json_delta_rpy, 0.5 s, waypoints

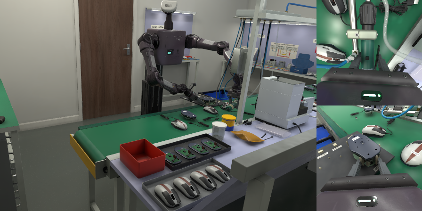R 308 218 28, 54 68 -49, 79 -62 1, 49. L 610 227 76, 1 -3 -100, 97 26 0, 46. Base. Camera 1664 -1310 642, -75 58 -32, 60 80 6

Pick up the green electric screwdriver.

{"right": {"position": {"x": 0.3, "y": -0.6, "z": -0.7}, "rotation": {"roll": 0.3, "pitch": 0.8, "yaw": -0.2}, "grip": 0.36}, "left": {"position": {"x": -25.3, "y": 6.1, "z": 41.3}, "rotation": {"roll": -12.1, "pitch": -2.4, "yaw": 4.9}, "grip": 0.38}}
